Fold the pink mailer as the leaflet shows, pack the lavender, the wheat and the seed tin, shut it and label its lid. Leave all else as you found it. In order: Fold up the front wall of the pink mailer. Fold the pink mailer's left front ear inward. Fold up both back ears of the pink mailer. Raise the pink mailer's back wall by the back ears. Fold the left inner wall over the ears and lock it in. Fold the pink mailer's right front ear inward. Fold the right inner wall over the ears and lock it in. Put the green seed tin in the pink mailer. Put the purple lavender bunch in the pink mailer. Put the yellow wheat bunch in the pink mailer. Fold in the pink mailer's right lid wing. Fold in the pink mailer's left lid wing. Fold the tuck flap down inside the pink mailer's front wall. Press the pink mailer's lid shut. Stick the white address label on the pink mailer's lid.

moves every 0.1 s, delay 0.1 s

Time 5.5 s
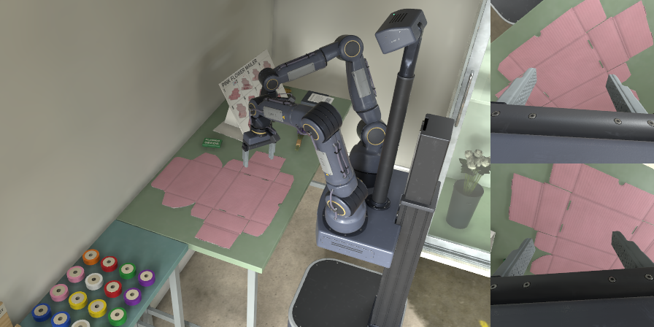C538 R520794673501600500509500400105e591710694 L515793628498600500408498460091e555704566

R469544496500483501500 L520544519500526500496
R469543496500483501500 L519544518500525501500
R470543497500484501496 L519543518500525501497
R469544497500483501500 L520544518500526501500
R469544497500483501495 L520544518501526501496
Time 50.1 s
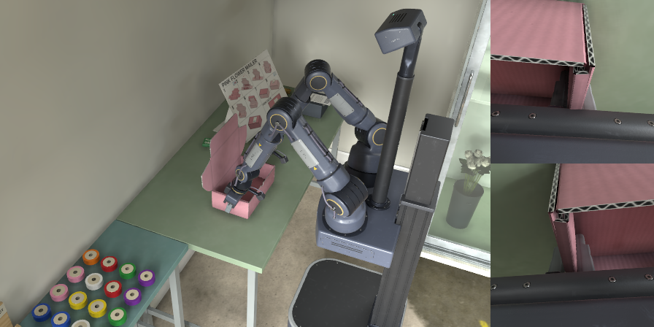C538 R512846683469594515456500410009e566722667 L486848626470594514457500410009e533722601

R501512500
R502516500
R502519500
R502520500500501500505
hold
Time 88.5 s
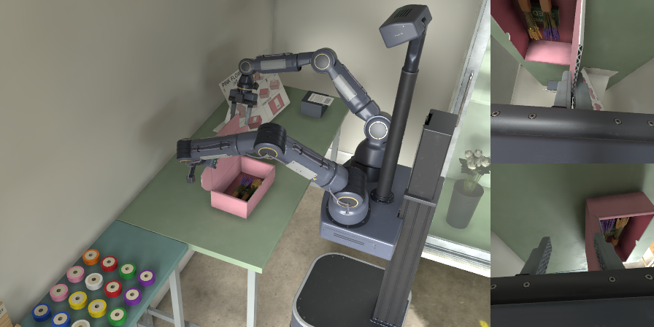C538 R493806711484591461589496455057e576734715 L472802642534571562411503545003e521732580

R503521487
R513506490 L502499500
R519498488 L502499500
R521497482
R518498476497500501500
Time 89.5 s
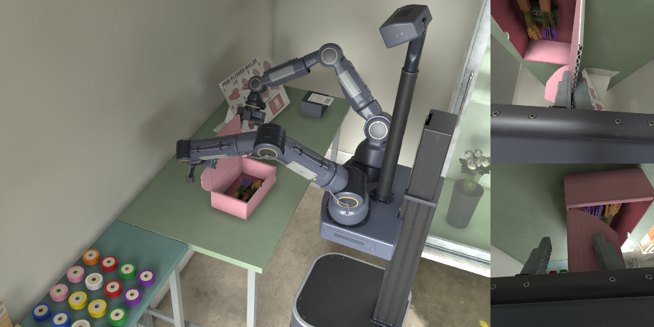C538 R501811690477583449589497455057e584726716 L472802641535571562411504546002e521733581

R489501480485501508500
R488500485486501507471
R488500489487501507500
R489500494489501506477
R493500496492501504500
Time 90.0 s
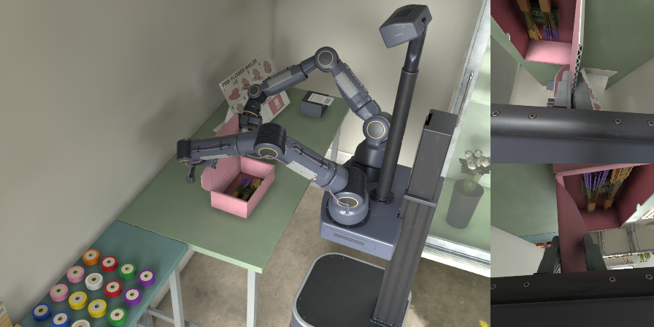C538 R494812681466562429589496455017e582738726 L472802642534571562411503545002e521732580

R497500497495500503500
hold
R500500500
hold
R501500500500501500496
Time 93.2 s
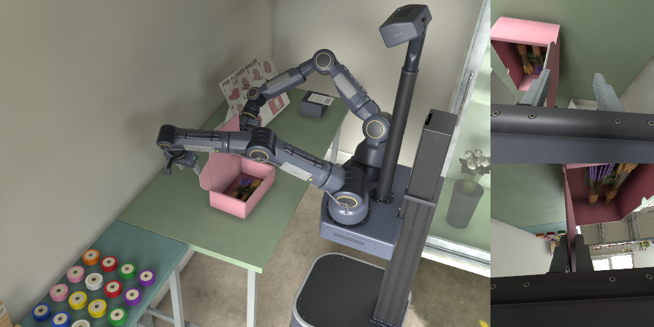C538 R492812680465557426589496455008e581739727 L451801628523590538411503545057e515742588

L509527500
L515509494
L522499492
L528498494501500500500
L530498500503500499500
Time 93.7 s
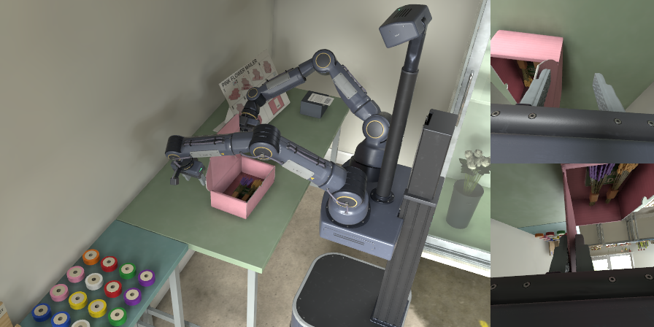C538 R493812680466557426590496456008e581739727 L458811626522591536411504545057e517738586

L530498507505500497500
L527498515509500495500e507492495
L523499519511500495500
R501499499501501501500 L517499518508500497500
R502499498502501503500 L512499513505500500500
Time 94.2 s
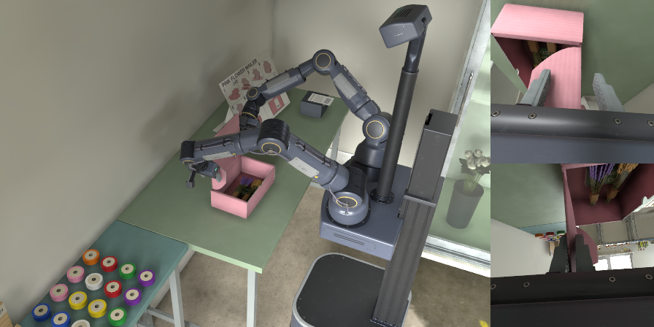C538 R493812680465558426590497456008e581739727 L472811633527583549411502546057e524729581

R505500497503501507500 L509500506505500505500
R508500496505501510500 L509501499506500510500
R510500495507501513500 L510502496507499513500
R510500495508500515500 L510503495508499515500
R509501495508500516500 L510503495508500516500
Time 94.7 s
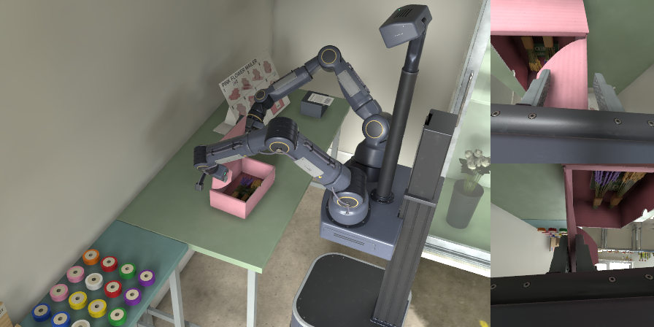C538 R496812678453556432588519456008e589737731 L477812633512580559413480544057e531722573

R509503495508500516500 L509504495508500516500
R510503495508500515500 L509505496508500515500
R509503496507500513500 L508504496507500512500
R505502497504500508500 L505502498504500507500
hold
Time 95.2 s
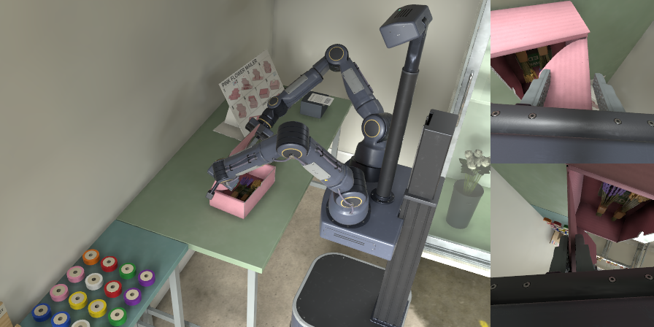C538 R500814676440552439580544459008e595740738 L481815631494573568420455540057e536720564

hold
L501500500500500500500
hold
L500497498499500500503
L490489487496501499500
L480480478492501498507
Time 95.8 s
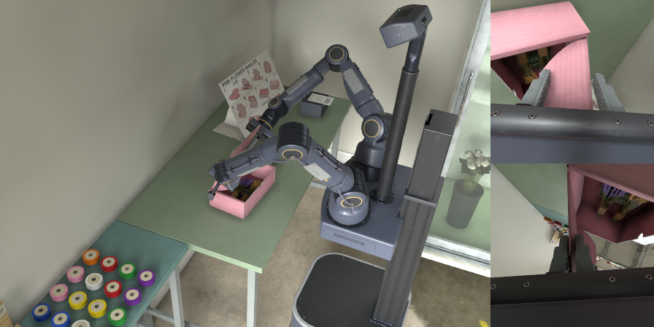C538 R500814676440552439580545460008e596741739 L481815631493573568421455541057e537720563

L481470484488499498500
L487462495485497498505
L492460503484496498500
L494460507484496498503
L501465515484496499500
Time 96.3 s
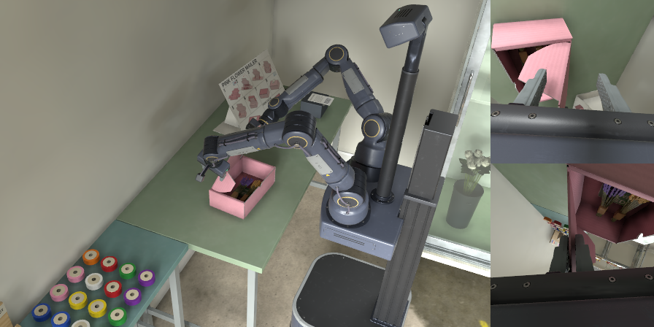C538 R500814676440552439580545460008e595741739 L472798625495587549418468547068e542714571

L508472523484496499500
L516478532485497499500
L521486537487498499503
L523490538488499499500
L524491539488499498500e502501537
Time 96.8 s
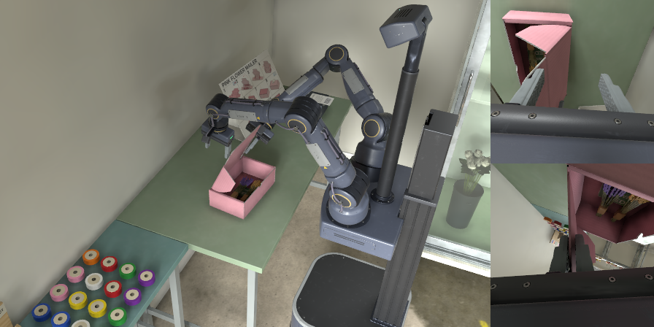C538 R500814676440552439580545460008e595741739 L477784639495597522414484549074e545711585

L525491539488499499500
L524492535488499499506
L523500516491499496500
L522510497494500493500
L521519487496500492500
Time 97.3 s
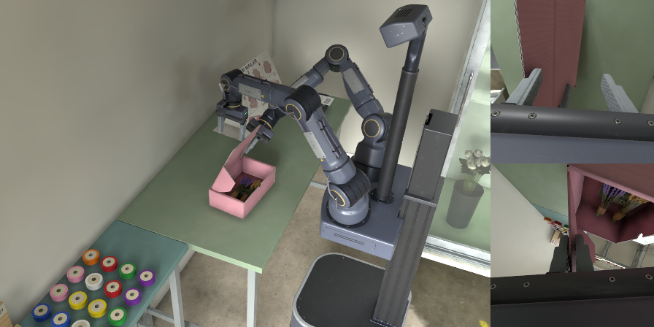C538 R500814676440552439580545459008e595741739 L490781657499600500413499549080e546712602

L520524488496500492500
L516530490496500492500
L512534492496500492500
L505533496496500493500
L499530499497500495497
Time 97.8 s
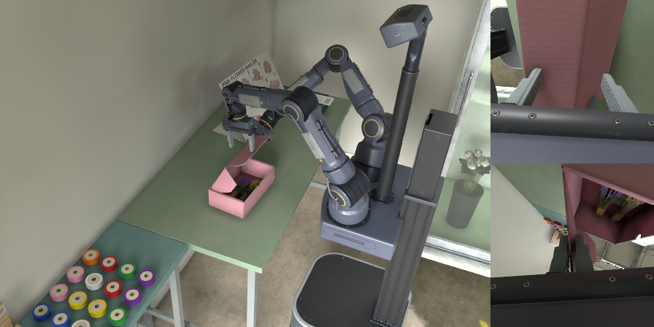C538 R500814676440552439580545460008e595741739 L499796652516598491415518549080e542715605

L495526501499500497500
L493522503500500499500
L495515502500500500500
L498510501
L500505500501500501485
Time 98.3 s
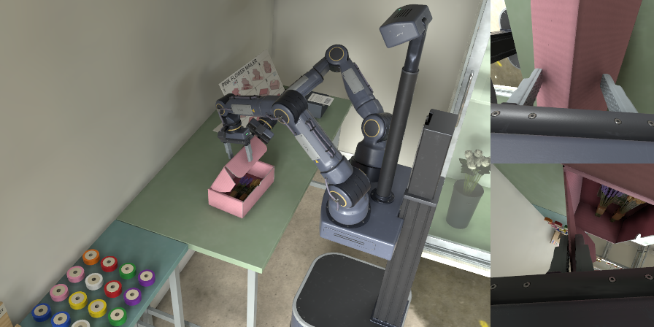C538 R500814676440552439580545460008e596741739 L497806653522597487416525548077e537720609

L500503499
hold
hold
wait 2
R501499500500500501522
hold
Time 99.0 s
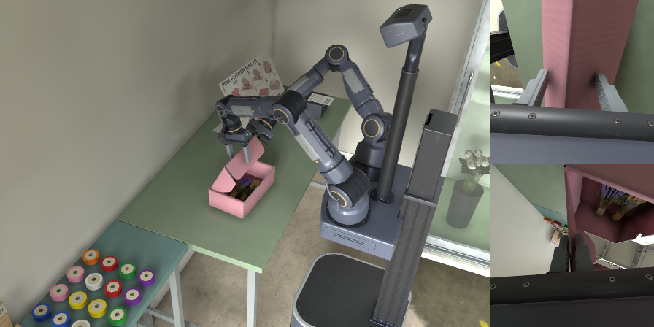C538 R500814676440552439580545460008e595741739 L497807653521597488416524548063e537720609

hold
hold
hold
hold
R502500501501502499511
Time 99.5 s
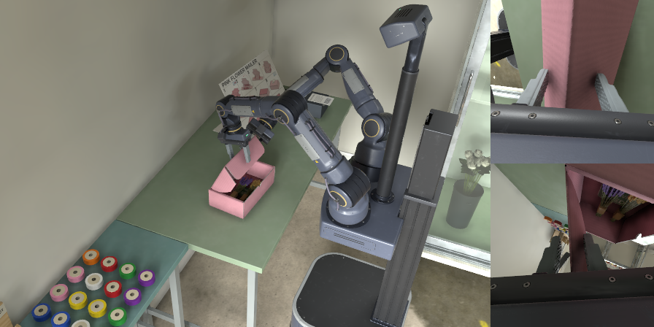C538 R500814676440551439579546460030e596741740 L497807653521597488416524548063e537720609

R503500501
R502499500501501499500
hold
hold
L501499499
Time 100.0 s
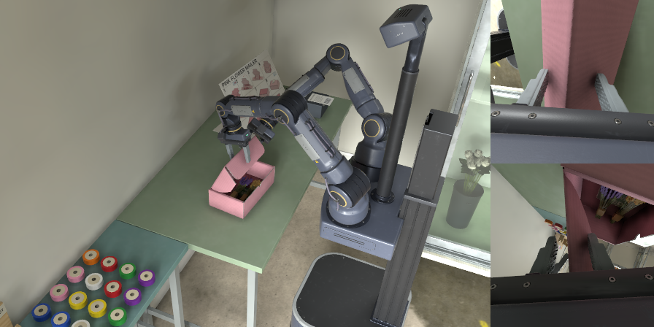C538 R501814677439553441579545459041e596740739 L497807653521597488416524548063e537720609

hold
hold
hold
hold
R508502505505505497510 L503510497504500506496
R515503512510510493516 L506519495507500513500
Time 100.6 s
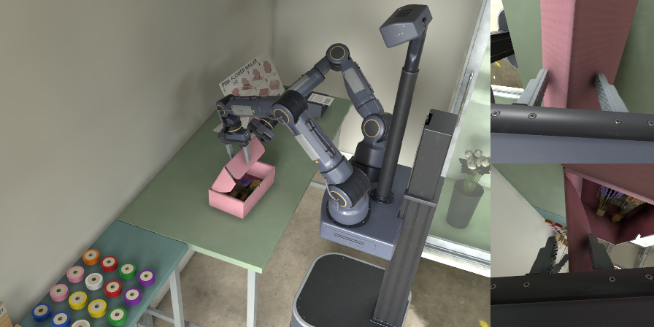C538 R501814677439553441579545459041e596740739 L497807653521597488416524548063e537720609

R519501517512511492500 L508522493509500516500
R520497523513510493515 L508523493509501516510
R522491531514509495500 L507523493509501515508
R525486536515509498492 L507525494508500514513
R526487537515509502500 L507525494508500515500
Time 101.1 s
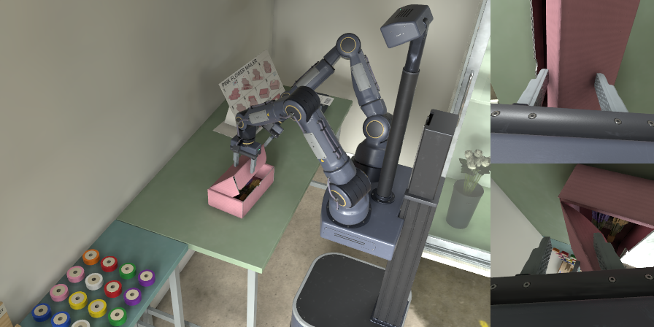C538 R512812691438572469576547455049e607715720 L501818650490599506414489550061e547710600

R525492535514509506493 L508522494507501512524
R525496535514509508500 L510514494502501502500
R525498534513509509495 L510507494495500492500
R526500534512509510500 L507505495492500487500
R529500538512510511500e529510520 L506506496493500487500
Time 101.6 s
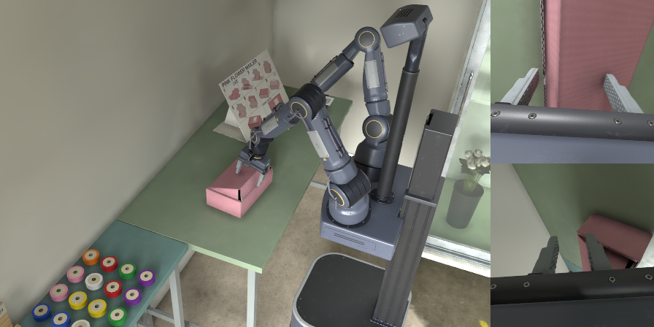C538 R524809708427568496563565457037e620712721 L505826648482598510416479549088e549710601

R531500539510509511500e530511519 L504508497495500490500
R534501540507509510500e529511516 L503509498496500494500
R535502540505510510500e529511515 L502508498
R535502539504509510500 L501507499
R536503538502508510500 L501506499
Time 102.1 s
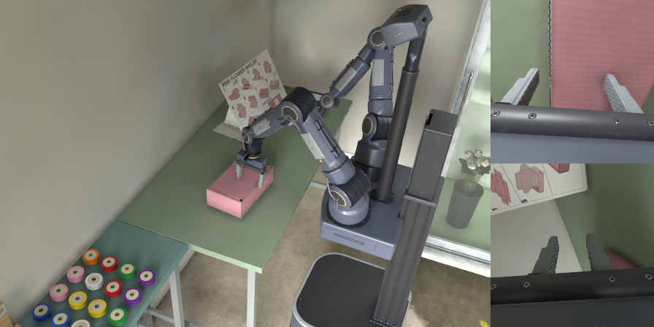C538 R542810730417551521540582459037e636717730 L507829647496600502414495551088e543714603

R537504537501508510500 L501504499500500499500
R538505538501507510500 L501503499
R537505536500505510500
R537506536500504509500e538521505
R537506535501502509500e537521503
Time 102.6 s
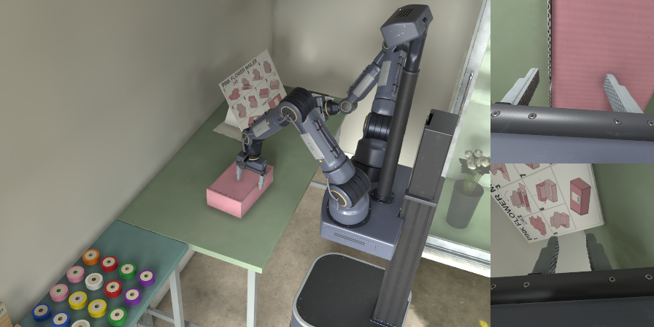C538 R562812751412534533518588457037e654726735 L507831647496600502414495550088e542715603

R538506535502500508500e533520501
R538507533503498507500e528518500
R540508533503496507500
R538507531504493506500
R538508530505490503500
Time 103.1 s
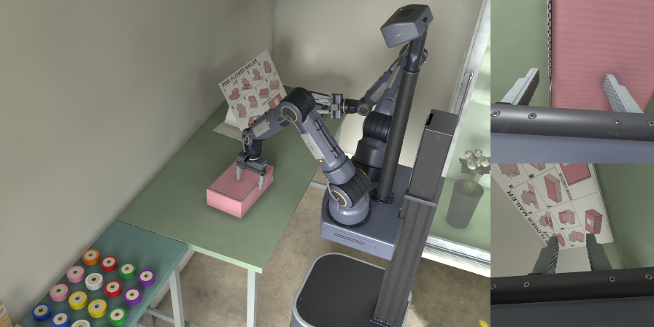C538 R582816771408519533505591459037e671737736 L507831647496600502414495550088e542715604

R539509530506489501500
R538508529506487499500
R536509527507485497500
R534510526507484495500
R531511527507484494500
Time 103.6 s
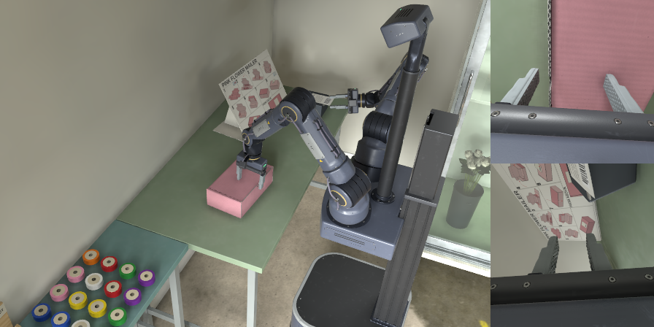C538 R604822788402516513512595471037e675746740 L507831647496600502414495550088e542715604

R521517530508485494500
R512522531507486495500
R504515520504492497500 L501502499
R501505507
R500498500501500500500
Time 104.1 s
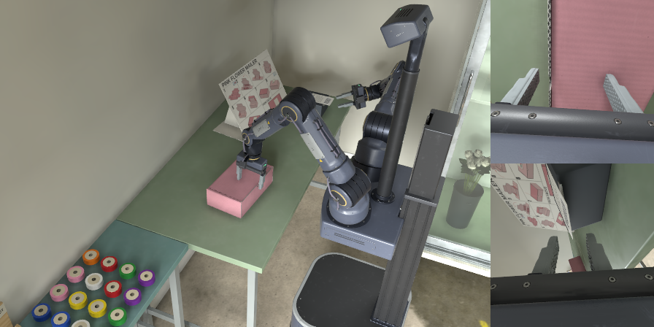C538 R614831802404525489526596487037e670764750 L507831647496600502414495550088e542715603

R500498499501500500500
R498498500501500500493 L500499498499498498493
R488499505e497504502 L493486495498490498500
R478500509500501500489e492507506 L484473491497480498482
R481500508e492505505 L477471488497471497500
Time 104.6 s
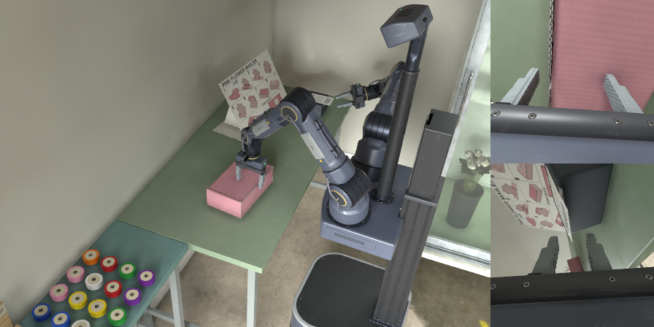C538 R611831804404525489526596488033e669765750 L505829646497600501411497545088e542714603

R489499504500500500494 L473480485496466497483
R495499501 L471485484495463497500
R499500500501500500480 L472486485495463497489
L472486484495463497500
R501497499 L472486484496464497489
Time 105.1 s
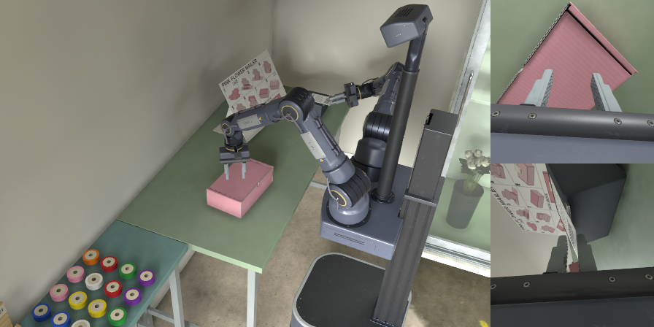C538 R605831806404525489526596488006e666766752 L491817639505600493402504482047e541716605

R501494499498501497500 L471486484496463497500
R499483499497501495500 L474487486496466497500
R495470501496500492500 L484492490497479499500
R492464503495500489500 L495498496499493500500
R489456505494500486500
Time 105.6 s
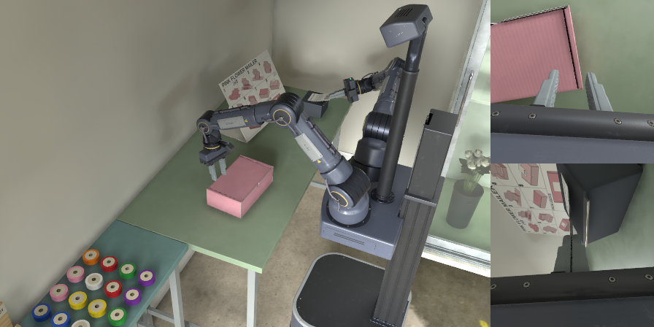C538 R604824807405531489532593485000e664758751 L477811632515598491429505430036e535722608

R488454504494500486500
R492469502496500492500
R498489500
R501499500500500500500
L501499499
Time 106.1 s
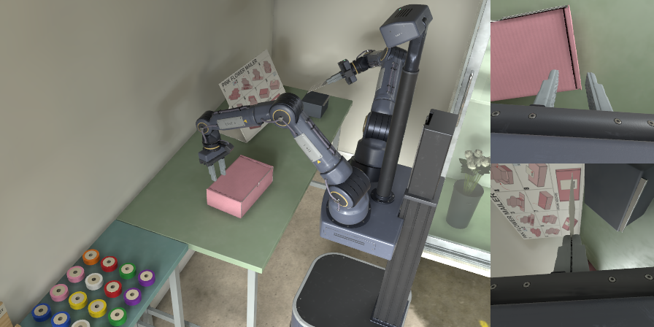C538 R600807809412546486548585477000e656744748 L477811632515598491430504429036e534722608

R500499498
hold
L500500498
L499500496
hold
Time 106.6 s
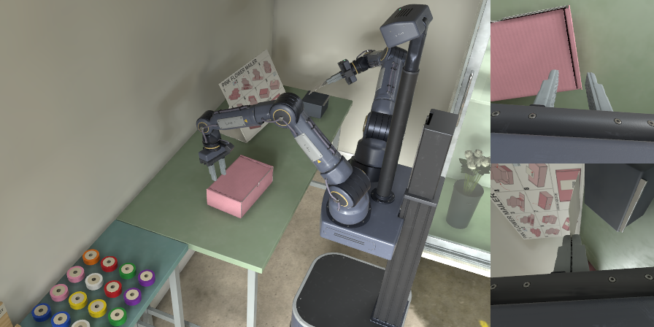C538 R600807809412546486548585477000e656744748 L477811632515598491430504429036e534722608

hold
hold
R487498479e502485490
R474498459500501499500e501469481
R470497452
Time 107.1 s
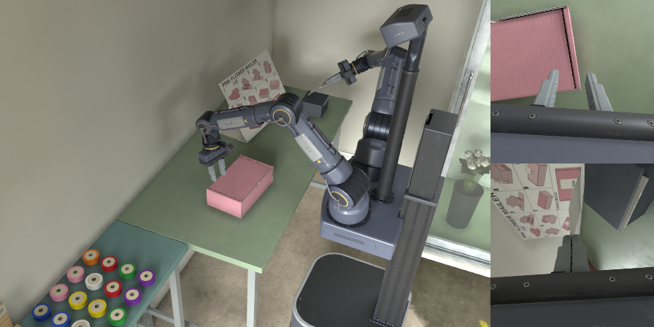C538 R597807806412546486548585477000e656741746 L477811631515598491430504429036e534722607

R470497452
R470498452499500499500
R471498453499501499500
R470497452
R471497453500500499500e495483483
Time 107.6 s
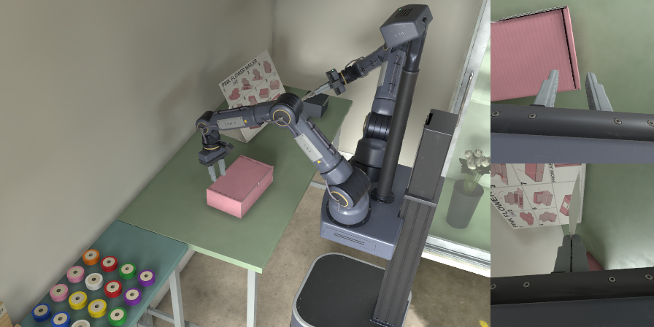C538 R579806777413547488549584476000e652722732 L477811631515598491430504429036e534722608

R470498452499500499500e496485484
R471498453499501499500e494487486
R470497452
R471497453
R470498452500501499500
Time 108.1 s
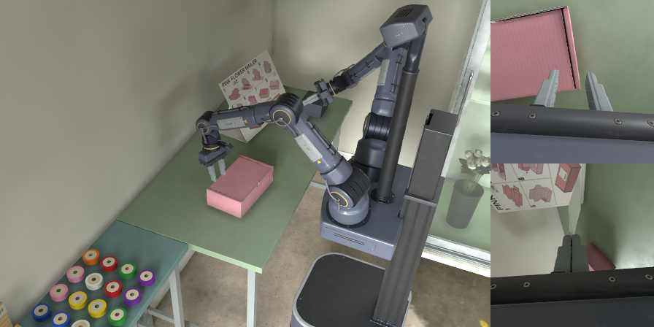C538 R562805752413548488550583474000e649715725 L477811631515599491430504429036e534722607

R470498453
R470497453
R471497454499501500500
R473498456499501499500
R475498458
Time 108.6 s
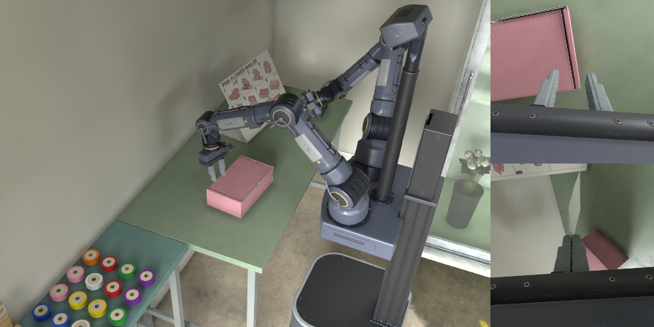C538 R547805728414549489550582473000e645714724 L477811631515599491430504429036e534722608

R474498459
R474498460499501500500
R474498459499501499500
R474498458500501499500
R473498457500501499500
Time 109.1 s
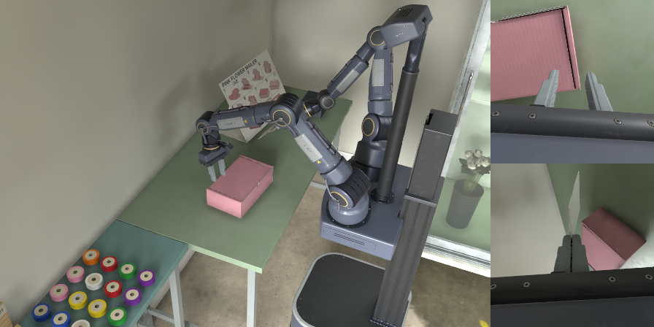C538 R531804704415551489552581472000e626713723 L477811631515599491430504429036e534722607

R471498454
R470497453500501500500
R470497452499501499500
R471497453499501499500
R471498452
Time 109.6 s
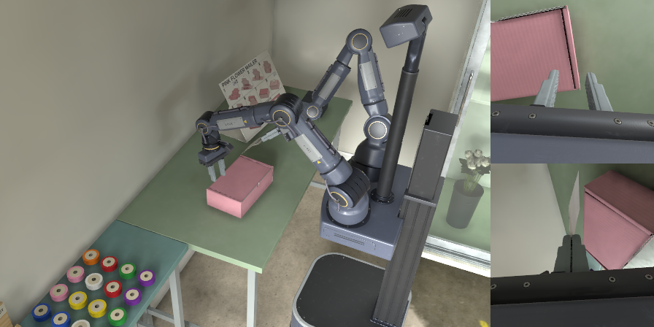C538 R515804679416553490553579470000e603711709 L477811631515599491430504429036e534722607

R473502454500501500500e463505470
R475511459499501499500
R482519470 L504500506499499500500
R492518483 L512502523499495500500
R502514494 L520503538498491500500e507504525
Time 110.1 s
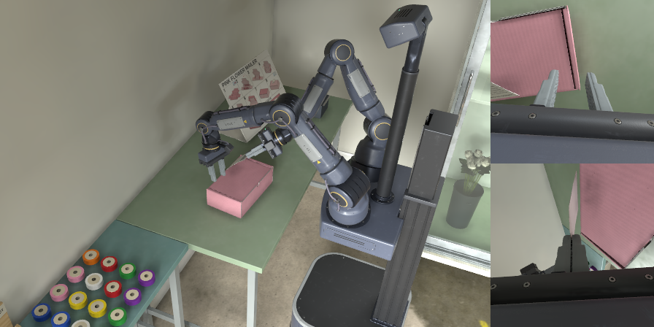C538 R502810658416554491554579469000e585716697 L478811633515598491431504428036e535722610

R510514496 L523504544497490500500
R513516494 L522505544498490500500
R512518493 L522508543498490500500
R510519494 L521515539498491500500
R507520496 L515528527499494500500
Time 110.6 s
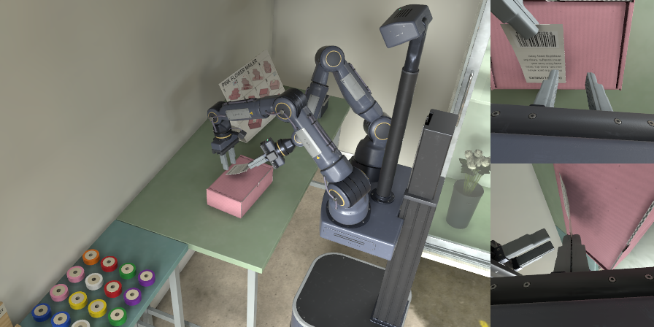C538 R506818655416553491553579469000e579721696 L488814654517598490444501417036e539725622

R505518497 L508534516500497500500
R503510498 L503528505
L501517501500499500500
L501511499
L501508500
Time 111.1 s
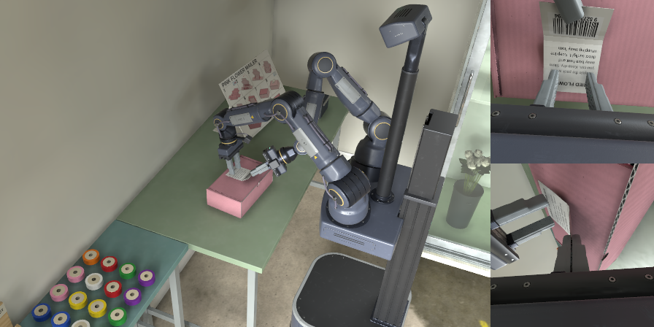C538 R508825654416553491553579469000e573726695 L492828663518598489450500414036e537732629

R501499500
L501505499
hold
hold
R501499500500500500515
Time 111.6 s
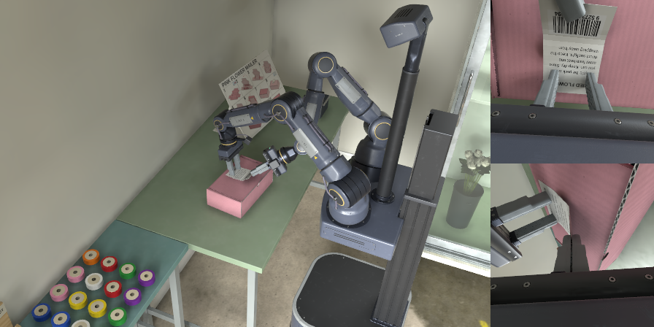C538 R508825654416553491553579469000e573726695 L492829663518598490450500413036e537733629

hold
hold
hold
hold
hold
R503499498
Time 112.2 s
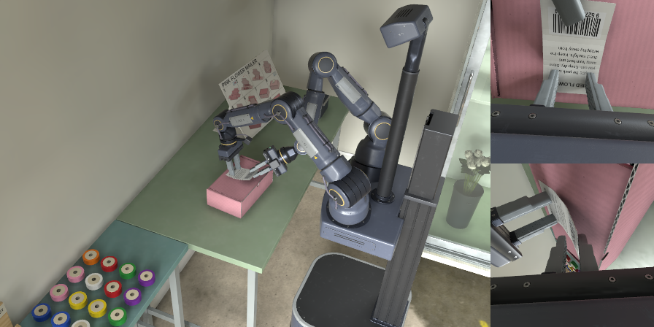C538 R508825654416553491553579469015e573726695 L492829663518598490450500413036e537733629

R512499493e499500497
R521496490500500500505e503496496
R525485496e515485498
R525475507500500500508e528477506 L501503499
R524477522e534478518 L501495499
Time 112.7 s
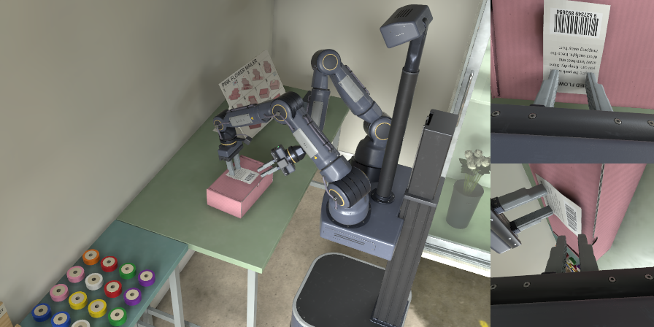C538 R517820652416553491553579469016e576722694 L492829663518598490450500413036e537733629

R521484533e534484526 L506490497501500501500
R520486538e537487529 L520491489504500506500
R521487538501500500505e539489527 L529498483505500509500
R521488539e543490525 L521504487504501508500
R519489539 L507509495503501505500
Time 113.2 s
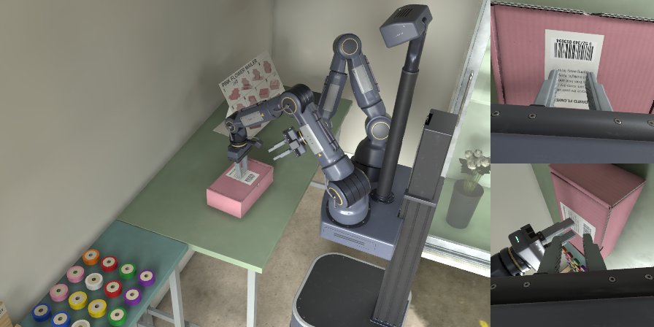C538 R529811671416553491553579469028e597713707 L500827658509599495450500413036e544723624

R518489540 L501510499
R517490533 L500507500
R510494518 L501506500
R503499505500500500503 L501504500
L501497499
